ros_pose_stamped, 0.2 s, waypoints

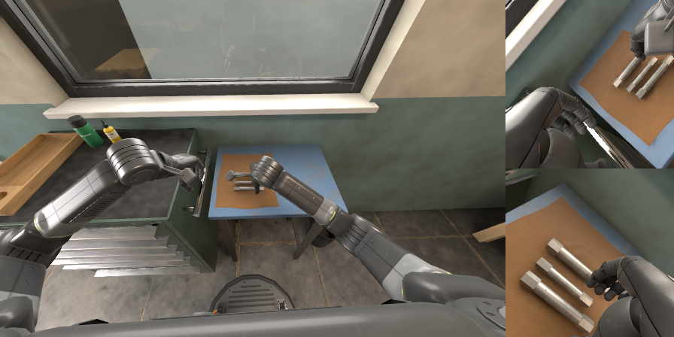R 464 -36 52, 0 0 -100, 100 5 0, 63, tips 15 10 125, 21 89 125, 4 87 125, -12 85 121, -27 87 109. L 402 165 161, 0 0 -100, -93 36 0, 40, tips 15 -19 124, 21 -74 125, 4 -74 125, -12 -75 122, -27 -77 109. Base. Head -3 49. Camera 72 -3 599, 65 -3 -76, -5 -100 0
right_pose: {position: {x: 0.4642, y: -0.0359, z: 0.0523}, orientation: {x: 0.688, y: 0.726, z: 0.000, w: 0.001}}
right_gripper: {position: 0.0631}
right_thumb: {thumb_x: 0.0149, thumb_y: 0.0101, thumb_z: 0.1246}
right_index: {index_x: 0.0210, index_y: 0.0894, index_z: 0.1254}
right_middle: {middle_x: 0.0043, middle_y: 0.0871, middle_z: 0.1253}
right_ring: {ring_x: -0.0120, ring_y: 0.0852, ring_z: 0.1214}
right_little: {little_x: -0.0274, little_y: 0.0866, little_z: 0.1091}
left_pose: {position: {x: 0.4020, y: 0.1654, z: 0.1614}, orientation: {x: 0.566, y: -0.825, z: 0.001, w: 0.002}}
left_gripper: {position: 0.0397}
left_thumb: {thumb_x: 0.0153, thumb_y: -0.0194, thumb_z: 0.1239}
left_index: {index_x: 0.0210, index_y: -0.0739, index_z: 0.1254}
left_middle: {middle_x: 0.0040, middle_y: -0.0744, middle_z: 0.1253}
left_ring: {ring_x: -0.0125, ring_y: -0.0749, ring_z: 0.1217}
left_little: {little_x: -0.0274, little_y: -0.0772, little_z: 0.1093}
base: {forward: 0.0000, left: 0.0000, turn_left: 0.000}
head: {pan: -0.052, tilt: 0.851}

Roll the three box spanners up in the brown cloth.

right_pose: {position: {x: 0.4290, y: -0.0756, z: 0.0437}, orientation: {x: 0.625, y: 0.781, z: 0.000, w: 0.001}}
right_gripper: {position: 0.0434}
right_thumb: {thumb_x: 0.0150, thumb_y: 0.0174, thumb_z: 0.1245}
right_index: {index_x: 0.0210, index_y: 0.0760, index_z: 0.1256}
right_middle: {middle_x: 0.0043, middle_y: 0.0743, middle_z: 0.1253}
right_ring: {ring_x: -0.0120, ring_y: 0.0753, ring_z: 0.1214}
right_little: {little_x: -0.0274, little_y: 0.0772, little_z: 0.1094}
left_pose: {position: {x: 0.4132, y: 0.1089, z: 0.0884}, orientation: {x: 0.577, y: -0.817, z: 0.001, w: -0.001}}
left_thumb: {thumb_x: 0.0154, thumb_y: -0.0192, thumb_z: 0.1239}
left_index: {index_x: 0.0209, index_y: -0.0748, index_z: 0.1252}
left_middle: {middle_x: 0.0041, middle_y: -0.0743, middle_z: 0.1249}
left_ring: {ring_x: -0.0125, ring_y: -0.0755, ring_z: 0.1216}
left_little: {little_x: -0.0274, little_y: -0.0770, little_z: 0.1093}
base: {forward: 0.0006, left: -0.0007, turn_left: 0.000}
